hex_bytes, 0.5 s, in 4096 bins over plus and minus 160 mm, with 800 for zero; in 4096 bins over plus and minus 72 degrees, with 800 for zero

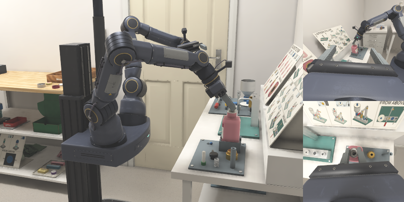R 307 335 1172, 61 79 -6, -13 2 -99, 24. L 212 163 1596, 18 7 -98, -96 22 -16, 110. Base. Camera 519, 0 26 97, 100 2 0

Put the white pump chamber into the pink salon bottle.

800800800800800800A5E800800800800800800000800800800
